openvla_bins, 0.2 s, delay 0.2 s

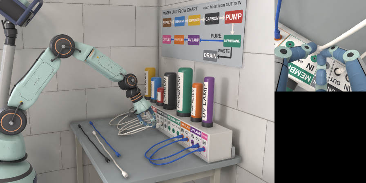R 78 169 1396, 49 86 16, -28 -1 96, 6, tips 0 -15 145, 3 7 143, -7 7 145. Base. Camera 523, 0 -98 -20

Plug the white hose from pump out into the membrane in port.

137 134 135 126 114 126 67 128 126 130 130 129 132 126 130 132 128 128 128
